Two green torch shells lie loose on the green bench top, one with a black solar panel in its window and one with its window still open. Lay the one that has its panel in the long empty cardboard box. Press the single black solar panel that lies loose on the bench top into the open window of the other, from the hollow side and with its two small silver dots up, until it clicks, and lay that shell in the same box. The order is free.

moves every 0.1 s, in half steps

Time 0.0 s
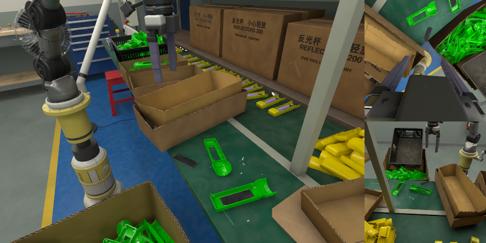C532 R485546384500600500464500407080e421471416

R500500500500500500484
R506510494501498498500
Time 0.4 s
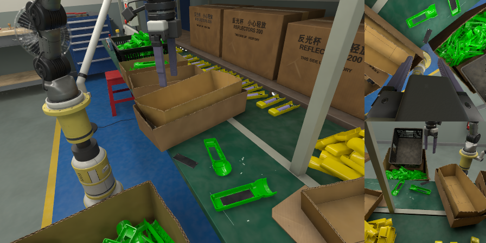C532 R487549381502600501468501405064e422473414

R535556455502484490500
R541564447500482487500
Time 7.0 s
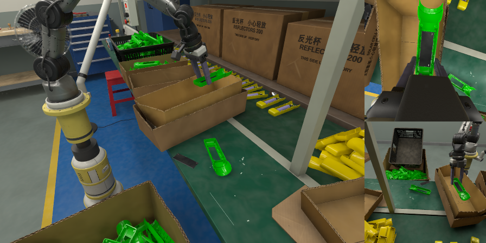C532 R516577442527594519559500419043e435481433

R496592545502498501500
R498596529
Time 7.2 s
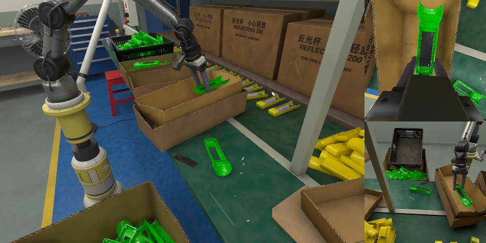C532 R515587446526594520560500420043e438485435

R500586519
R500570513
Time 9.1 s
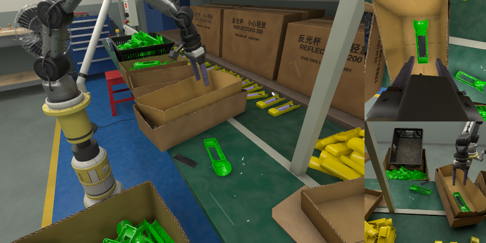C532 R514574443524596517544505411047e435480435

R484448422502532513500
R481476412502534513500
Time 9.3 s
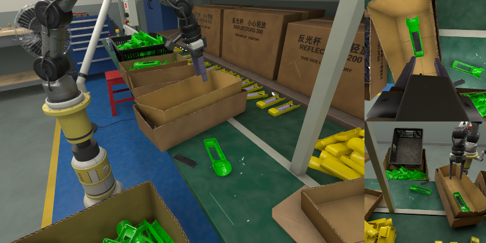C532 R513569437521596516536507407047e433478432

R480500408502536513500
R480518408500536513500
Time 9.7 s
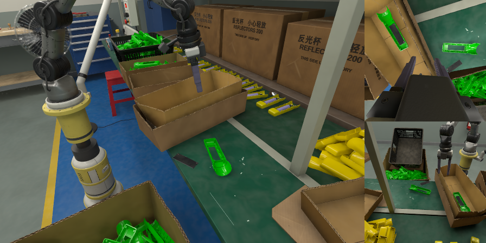C532 R508571414515598511506511401047e434480423

R482548419498536510500
R484556422498536512500
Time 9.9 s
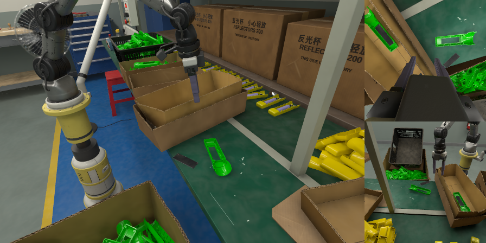C532 R506576405512599509491511401047e435483419

R484562426497536509500
R484566428497536509500
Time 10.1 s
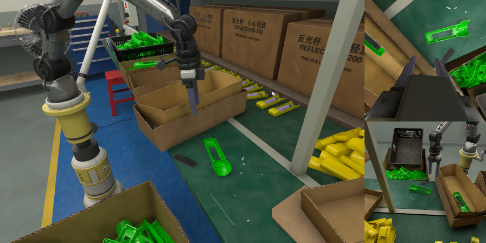C532 R504583397509599507477509403047e438486415

R485570431497536509500
R487572431495536509500
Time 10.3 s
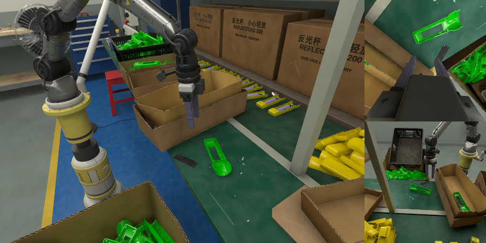C532 R502590389506600505464507407047e440491411

R486572433495534509500
R487568436495532507500
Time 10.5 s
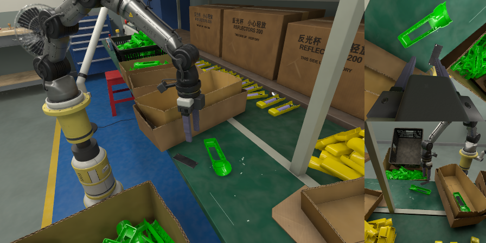C532 R501598382503600503452504413047e443496406

R487558447496528505500
R491542461496520505500
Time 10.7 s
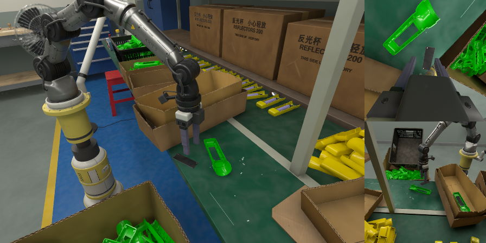C532 R499605376501600501442502418047e445501403

R496524477497512503500
R497510490
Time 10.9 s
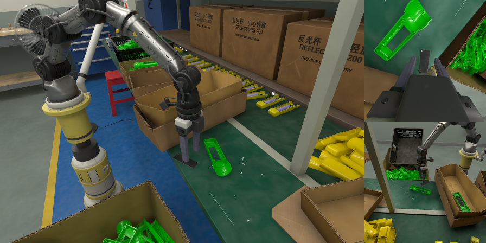C532 R499608373500600500438500421047e446504401

hold
hold
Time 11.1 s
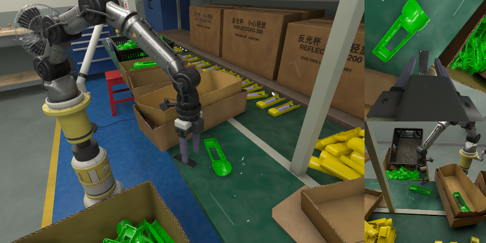C532 R499608373500600500438500422047e446504401

hold
R508522501
R513542500
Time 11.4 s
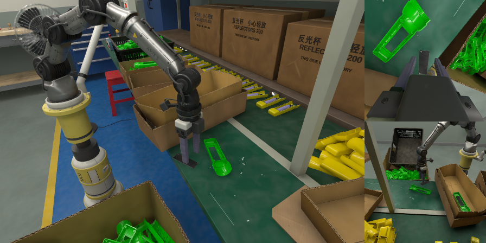C532 R499609373500600500438500422047e447505401

R508544501500498500500
R504534501
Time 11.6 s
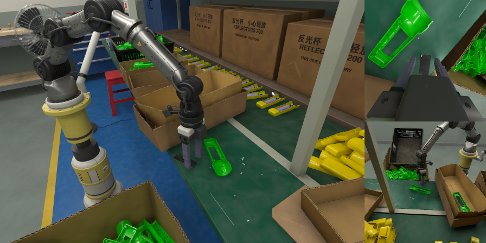C532 R500615373500600500438500421047e448509400

R500520500
hold
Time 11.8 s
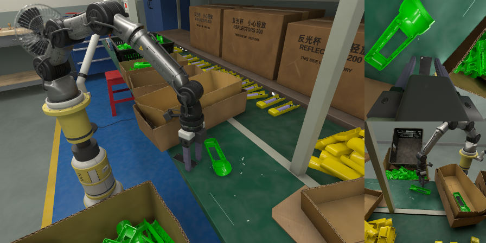C532 R500617373500600500439500421047e449510400

R500502500500500500478
hold
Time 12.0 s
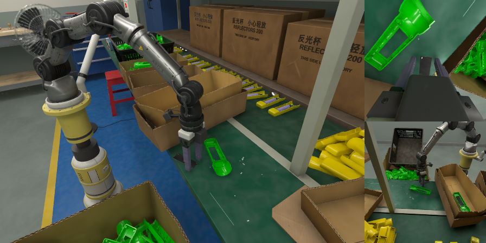C532 R500617373500600500439500421047e449510400

hold
hold
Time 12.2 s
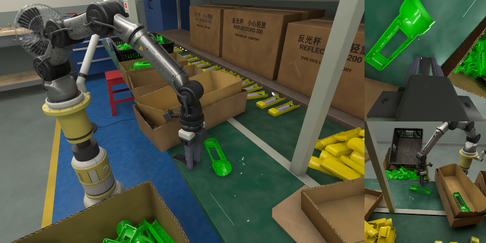C532 R501617373500600500439500421030e449510400

hold
hold
R498502499500500500490
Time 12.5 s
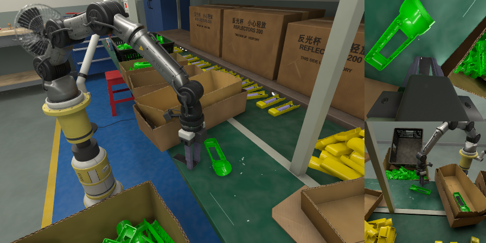C532 R501617373500600500439500421029e449510400

hold
hold
hold
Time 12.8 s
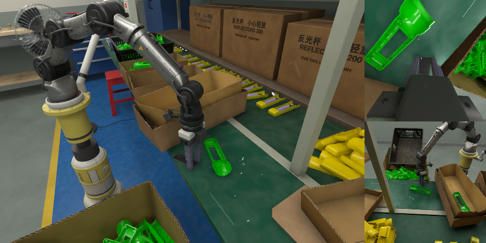C532 R501617373500600500439500421029e449510400

R510486502496514499500
R525466503490530498500
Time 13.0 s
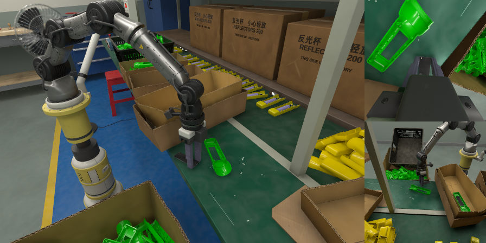C532 R502615373501600498433499426029e449510400

R537450503484540496500
R540450506483546494500
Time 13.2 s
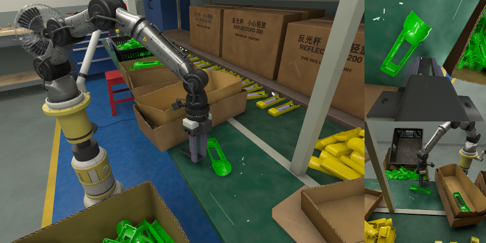C532 R506610373501600491422495438029e450508403

R543458505482550491500
R545470506483550489500
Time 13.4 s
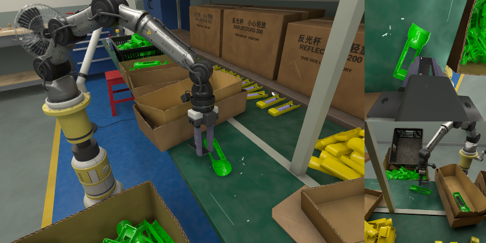C532 R511606374502599484411495454029e451507407

R543482505483548488500
R538492505483546488500
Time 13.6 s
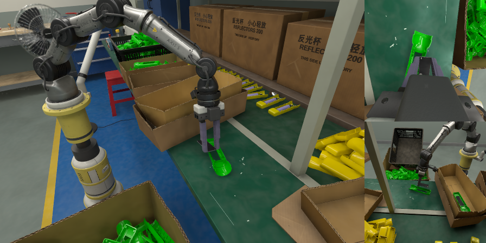C532 R515604374503597477404496471029e452508410

R532498505487538489500
R525500503491526490500
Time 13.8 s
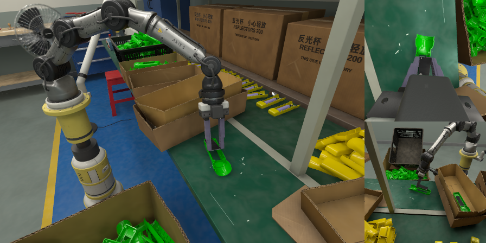C532 R519604375504596473401499484029e454510412

R513500500496514494500
hold
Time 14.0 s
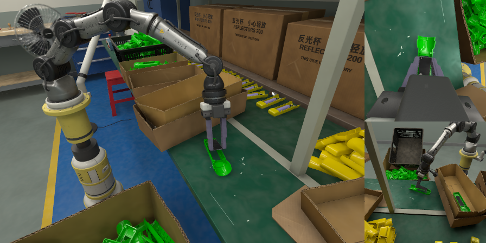C532 R520604375504596471401500488029e455511413

hold
hold
R500516500
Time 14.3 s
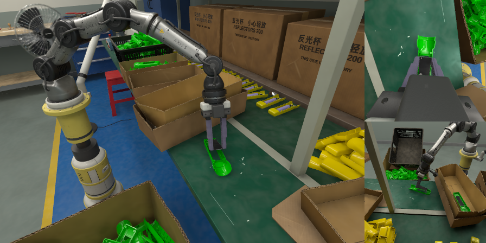C532 R520604375504596471401501488029e455511413

R500528500500498500500
R498530499
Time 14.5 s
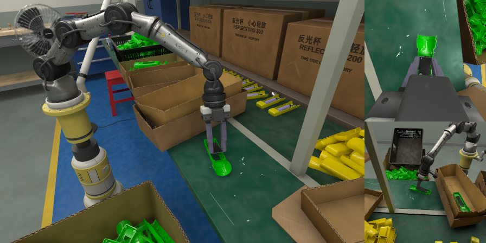C532 R520607375504596471401501487029e456512412

R499522502
R499514502
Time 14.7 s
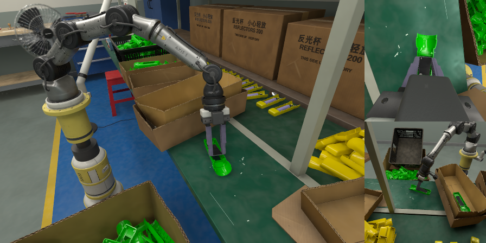C532 R520610375504596471401501487029e456514412

R500506500500500500510
R500504500500500500507
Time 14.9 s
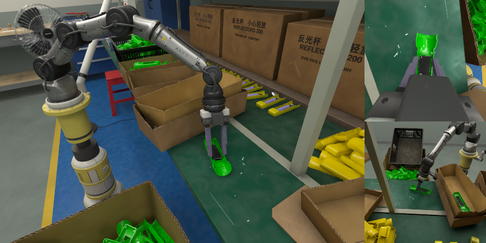C532 R519610375504596471401501487039e456514412

hold
hold
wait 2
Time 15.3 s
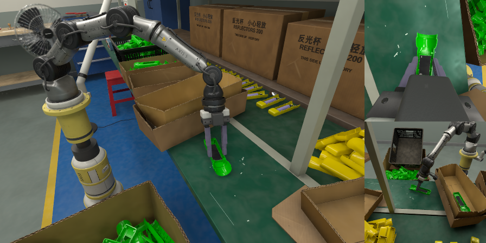C532 R520611375504596471401501487036e457514412

R498500510510500502484
R497500520518500502500
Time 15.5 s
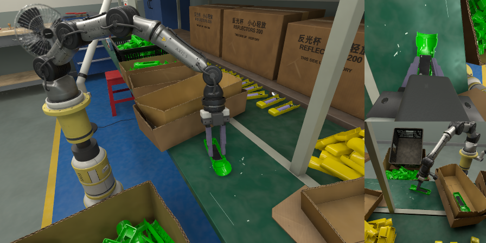C532 R519611376504597474401500487022e456514412

R497500526522498504500
R496502528524498504500
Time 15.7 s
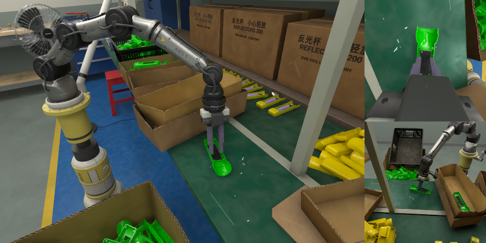C532 R519611379503598482401500486020e456514411

R496502524520500503500
R496502518516500502500
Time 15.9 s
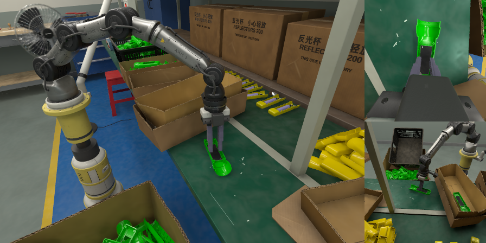C532 R519611382501599490401500486020e456515410

R498500510
hold
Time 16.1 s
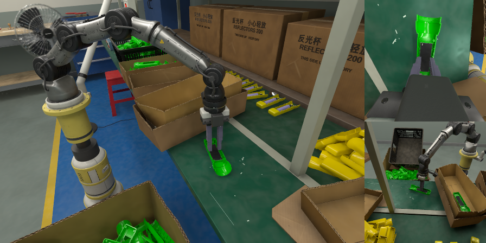C532 R518611383501600494401500486020e456515409

hold
R500500500502500501480
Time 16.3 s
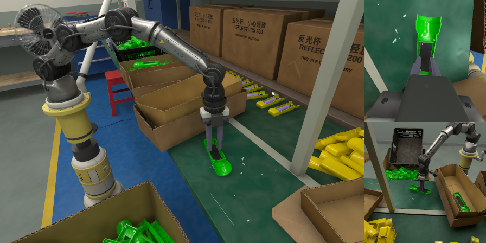C532 R518611383501600494401500486020e456515409

hold
hold
